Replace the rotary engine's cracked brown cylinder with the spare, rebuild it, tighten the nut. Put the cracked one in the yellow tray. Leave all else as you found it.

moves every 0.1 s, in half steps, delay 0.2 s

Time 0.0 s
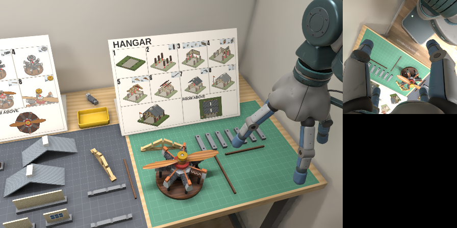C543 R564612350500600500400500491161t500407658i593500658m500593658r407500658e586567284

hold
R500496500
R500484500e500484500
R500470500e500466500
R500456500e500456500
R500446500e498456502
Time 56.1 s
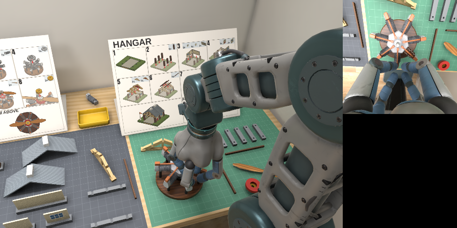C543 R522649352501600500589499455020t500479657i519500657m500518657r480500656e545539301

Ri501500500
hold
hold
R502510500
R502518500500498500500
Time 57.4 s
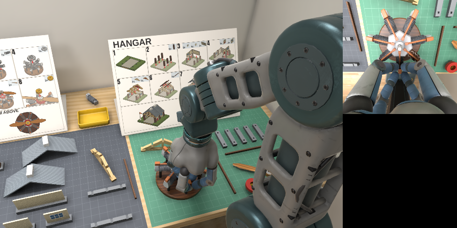C543 R521655352500600500588500452013t500485658i516500658m500516658r484500658e542539306

hold
Rt500503498
hold
R502496500
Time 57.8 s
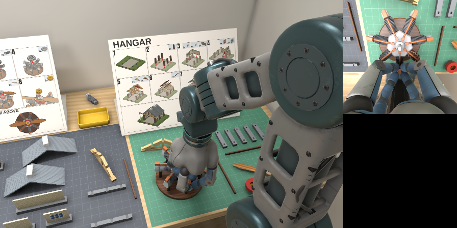C543 R521655352500600500588500452012t500485658i515500657m500515658r485500658e542539306

R502488500
R501474494
R502458488
R510448500
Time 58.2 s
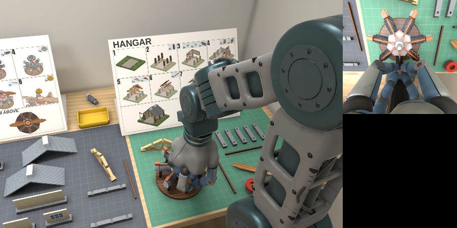C543 R521654352500600500588500452012t500485657i515500657m500516658r485500658e542539305

R521446529
R534468567
R547500600
R557528618
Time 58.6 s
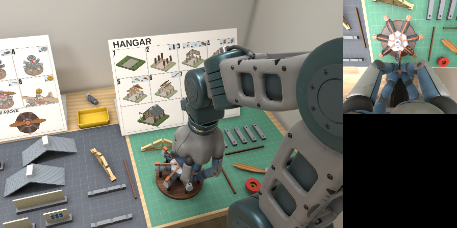C543 R523644353500600501588500452012t500485657i515500657m500516658r485500658e546539298

R561542620500502500500
R557552612
R554560604
R545564588
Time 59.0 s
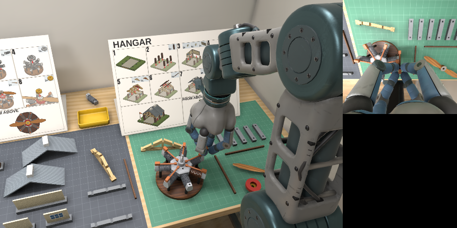C543 R534648376500600499587499452012t500485657i515500657m500515658r485500657e547541319

R535564565
R521556539
R509544517
R503526504
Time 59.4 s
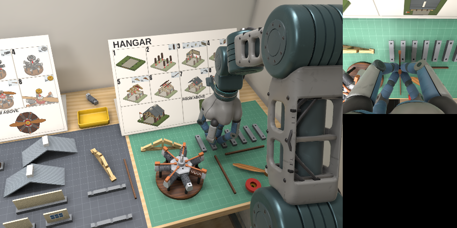C543 R543661394500600499587499451012t500485657i515500657m500515658r485500657e550551339

R500510500
R500502500502502498500
hold
hold
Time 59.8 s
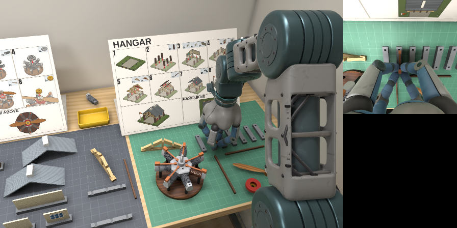C543 R545667397500600500587500451012t500485657i515500657m500515658r485500657e550554343

R498500500
R496502501
R496504501
R498506500
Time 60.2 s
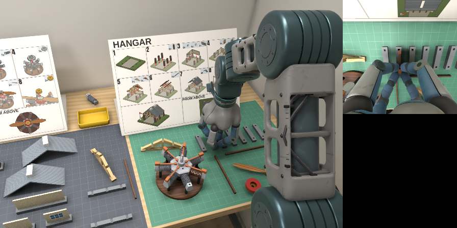C543 R545667397501600500587499450012t500485657i515500657m500515658r485500657e549554343

R500506500
R500506500
R500508500
R500508500
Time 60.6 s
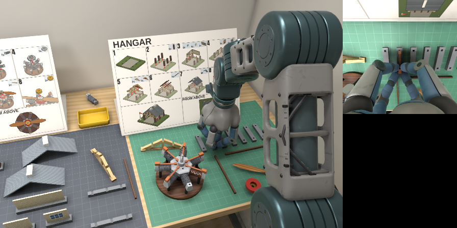C543 R544668397501600500587499451012t500485657i515500657m500515658r485500657e549555343

hold
R500502500
hold
hold
Rt500501500i498500499m500497499r502500499
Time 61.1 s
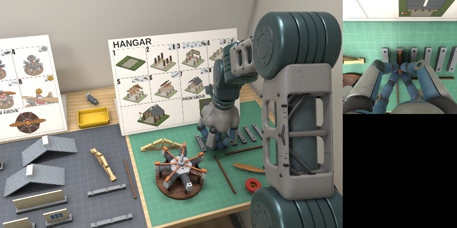C543 R544669397501600500587499451011t500485657i515500657m500516658r485500657e549555344

R500500500t500499500i500500501m500499500r499500500
Rt500498500i502500500m500502500r498500500
R500498500t500496500i504500500m500504500r496500500
R500488500t500496500i504500500m500504500r496500500
R500474498500498502500t500497500i503500500m500504500
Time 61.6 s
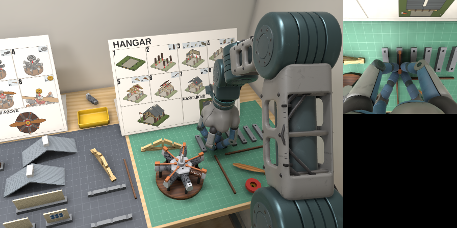C543 R544669397501600500587499451015t500484657i517500658m500517658r483500658e549555344

R496456490500494502500t500498500r498500500
R495440481500486500500m500501499
R482432454500466500500e506460438
R472434428498446500500e507454420
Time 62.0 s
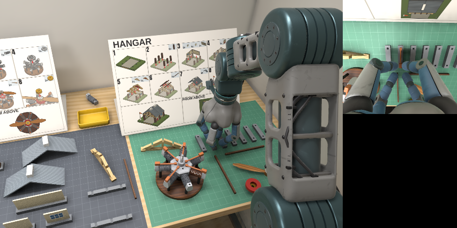C543 R544662396500600500588500453023t500480657i520500658m500521658r480500658e549552341

R468446404498430498500e505456408
R462462393498422498500
R462480397498426500500
R469494412498434500500
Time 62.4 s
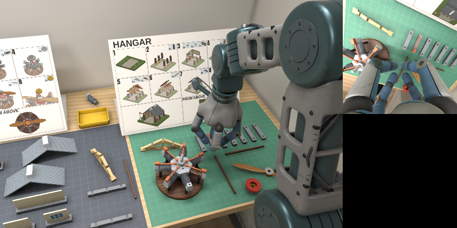C543 R538650379501600501600499494023t500480657i520500658m500521657r479500658e550543324

R477508437498452500500
R485516460496470501500
R493514481496486501500
hold
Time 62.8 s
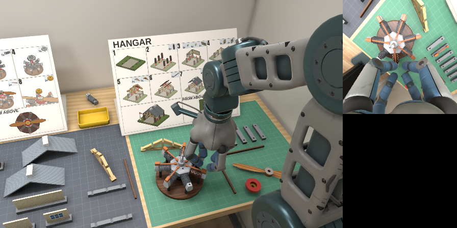C543 R532649363500600501594499535023t500480657i520500658m500521657r479500658e552539310

hold
hold
R500510500
R500518500
R500520500
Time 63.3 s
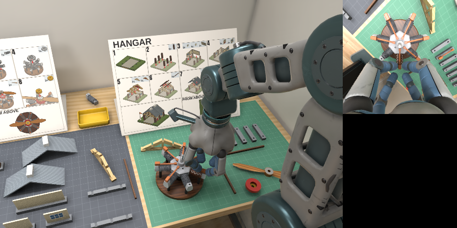C543 R531650361500600500592500539023t500480657i520500658m500521657r479500658e552539310

R500518500t500504500i495500500m500495500r506500500
R500512500
R500506500t500504500i495500500r506500500
R500502500t500505500i494500500m500495500r506500500
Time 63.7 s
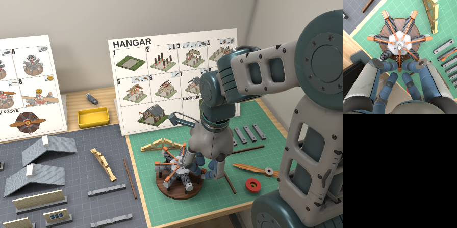C543 R531654361500600500592500538021t500480657i519500658m500520657r480500658e550540313

Ri499500499m500495500r501500499
R500502500t500501499i497500498m500498499r504500498
Rt500502498i494500496m500496497r507500496
hold
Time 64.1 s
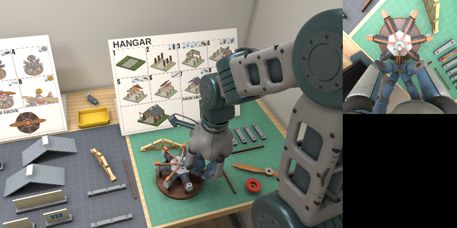C543 R531655362500600500592500538012t500485658i516500659m500516658r485500659e550540313

Ri494500498r506500497
Ri495500498
R500496500
R500488500
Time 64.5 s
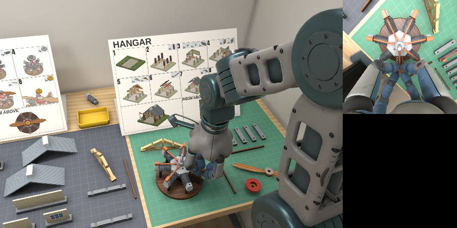C543 R531655361500600500592500538012t500485657i515500657m500516657r485500658e550540313

R506476499
R513464496
R516452499500504500500
R514442512500510500500
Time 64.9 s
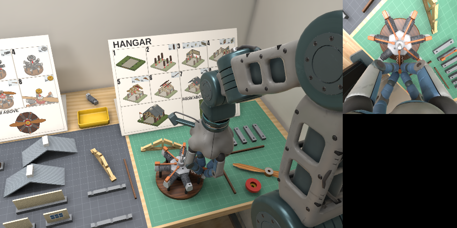C543 R531653361500600500592500538012t500485657i515500658m500516657r485500658e551540311

R519464539500526500500
R532508572498548498500
R545544596498562498500
R548558601500568500500
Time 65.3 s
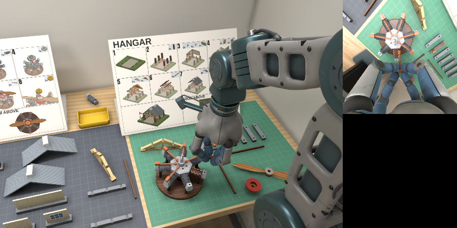C543 R535643364500600501595500530012t500485657i515500658m500516657r485500658e554539306

R549560595502566500500
R550560589502562500500
R544558578502554500500
R537550563502544500500
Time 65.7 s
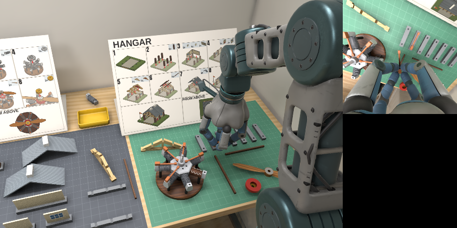C543 R544653385500600498599500483012t500485657i515500658m500516657r485500658e552545328

R523540543504530499500
R512532522504516499500
R503522508502506500500
hold
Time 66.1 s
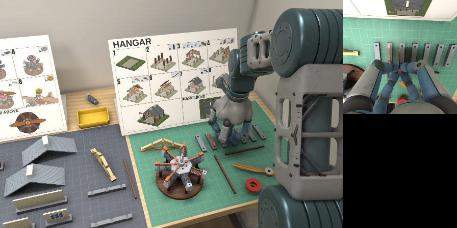C543 R552664398500600498588500452012t500485657i515500658m500516657r485500658e555554343

R500502502502500500500
hold
hold
R498502498500502500500
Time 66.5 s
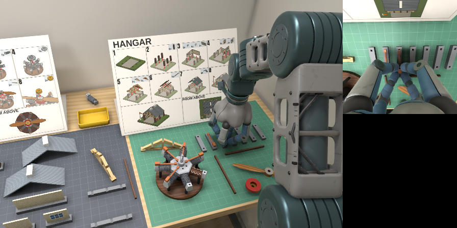C543 R553667399500600499586500450012t500485657i515500658m500516657r485500658e555555345

R498506498
R500508500500502500500
R500508500
R500506500
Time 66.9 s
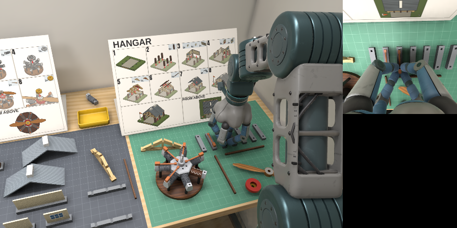C543 R553667399500600500586500449012t500485657i515500658m500516657r485500658e555555345

R500506500
R500506500
R500504500
hold
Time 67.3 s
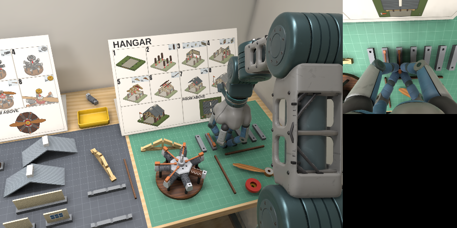C543 R553669399500600500586500448012t500485657i515500658m500516657r485500658e555556345

hold
Rt500501500i497500499m500498499r503500499
R500500500t500499500i499500500m500499500r499500500
Rt500498500i502500500m500502500r498500500
R500498500t500496500i504500500m500504500r496500500
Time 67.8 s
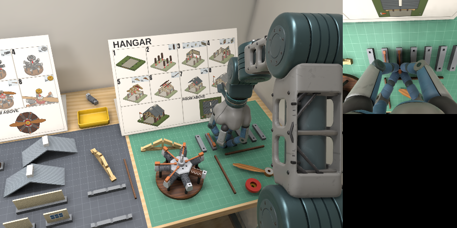C543 R553669399500600500586500448012t500485657i515500658m500516657r485500658e555556346

R500488500t500496500m500504500
R500476498500496500500i504500500r496500500
R492468491500478500500
R483466481500458500500
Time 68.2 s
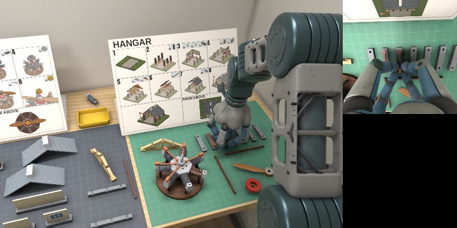C543 R553668399500600500586500448019t500481657i519500658m500519657r482500658e555556345

R473464470500438500500
R466460465500424500500
R463460462500416500500
R463462460498412500500e501476457
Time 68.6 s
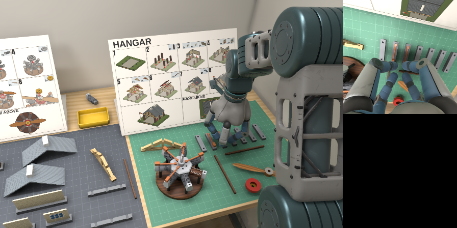C543 R549661395500600500597500475022t500480657i521500658m500520657r479500658e554551339

R463464460498408500500e503480459
R463466460500408500500e503482459
R460470458500408500500
R461476460498412500500
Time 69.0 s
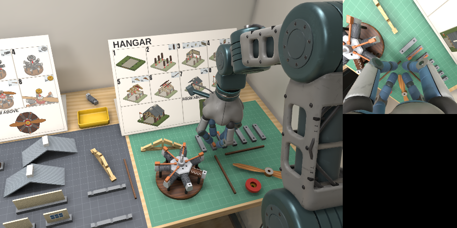C543 R541653387500600500592500538022t500480657i521500658m500520657r479500658e553545330

R466484465498422500500
R471492470498434500500
R480508479500452500500
R490520488500470500500
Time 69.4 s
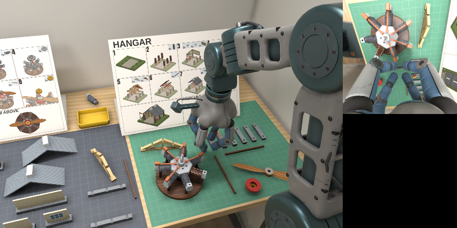C543 R533648379500600500551500586022t500480657i521500658m500520657r479500658e553542322

R495516495
R498506498498496500500
hold
hold
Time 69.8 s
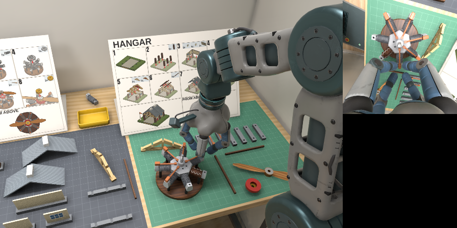C543 R530650375500600500528500596022t500480657i521500658m500520657r479500658e552542321

hold
R500508500
R500518500
R500522498
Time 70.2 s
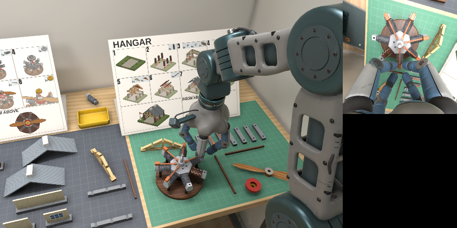C543 R530650375500600500528500596022t500480657i521500658m500520657r479500658e552543322

R500518500t500504500i494500499m500495500r506500499
R500512500
R500508500t500504500m500495500r506500500
Rt500504500i495500500m500495500r505500500
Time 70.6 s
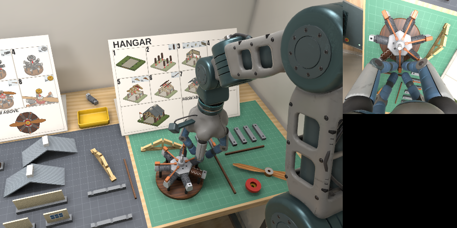C543 R530654375500600499528500596018t500482657i518500657m500518658r482500657e551543324

Rt500504500i501500500m500499500r499500500
Rt500502499i497500498m500496498r504500498
Ri496500497m500495497r506500497
hold
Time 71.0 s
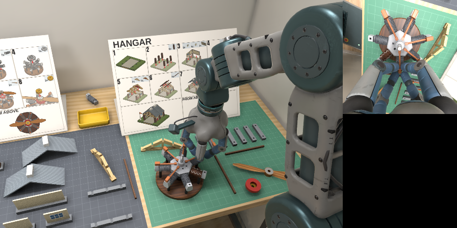C543 R530655375500600500528500596012t500485658i516500658m500516658r484500658e551544324

Rr504500498
Rt500502499
hold
R500496500
R500488500
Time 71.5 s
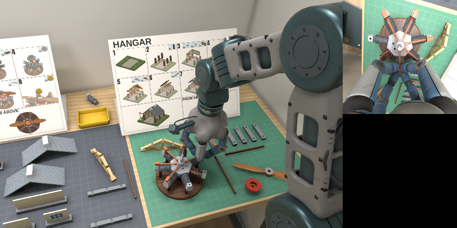C543 R530655375500600500528500596012t500484657i515500657m500515657r485500657e551544324

R505476503
R512462508
R514454514500492500500
R508450521500476500500
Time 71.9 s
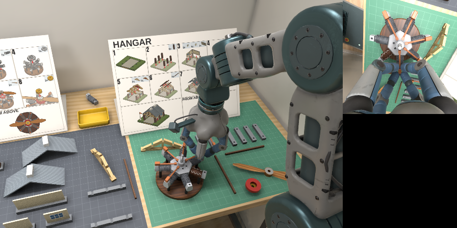C543 R530653375500600500528500596012t500484657i515500657m500515657r485500657e552543323

R500468535500454500500
R497504553500430500500
R499536565500416498500
R500550569500410498500
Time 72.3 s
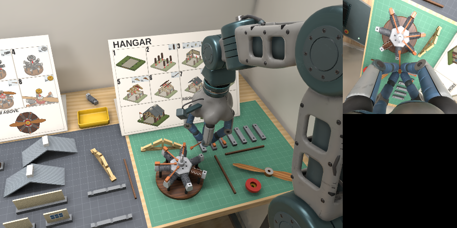C543 R532643380500600500510500599012t500484657i515500657m500515657r485500657e554542322

R500554569500410500500
R503560566502414502500
R504560560502424502500
R504554550502436500500
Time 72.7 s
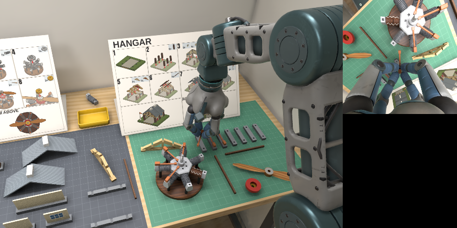C543 R532652394501600499449501586012t500484657i515500657m500515657r485500657e552551336

R502544536502454500500
R501534520502476500500
R501520508i497500499r505500498
R500508500
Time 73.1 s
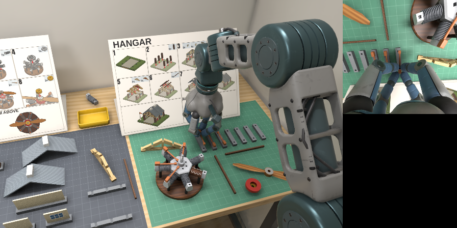C543 R532664405501600499415501553012t500484657i515500657m500515657r485500657e551560347

R500502498
hold
hold
R500504500
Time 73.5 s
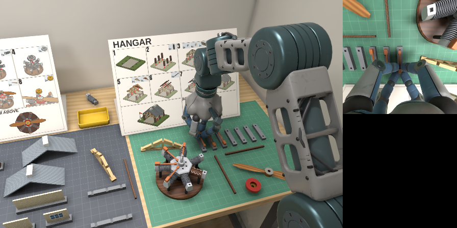C543 R533667406501600500413501550012t500484657i516500657m500515657r485500657e550562348

R500508500
R500508500
R500508500
R500506500
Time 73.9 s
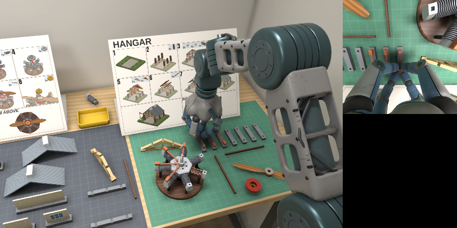C543 R533668406501600500413501550012t500484657i516500657m500515657r485500657e550562349

R500506500
R500504500
R500504500
hold
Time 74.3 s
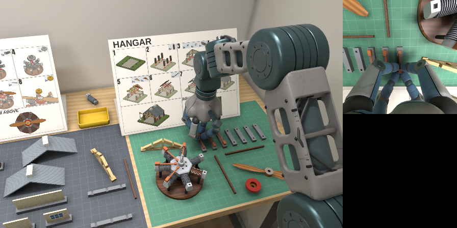C543 R533669406501600500413501550012t500484657i516500657m500515657r485500657e550563349

hold
R500500500500498500500t500501500i499500500m500498499r502500499
Rt500501500i501500500m500501500r501500500
Rt500498500i502500500m500502500r498500500
R500498500t500496500i504500500m500504500r496500500
R500486500t500496500
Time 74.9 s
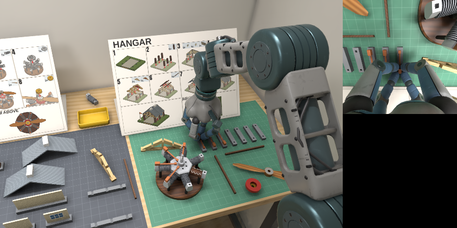C543 R533669406501600500413501549013t500484658i516500657m500516658r485500658e550563349

R500472498500502500500m500503500r496500500
R494454489500506500500
R486440476500512500500t500499500i501500500
R470430452500526500500
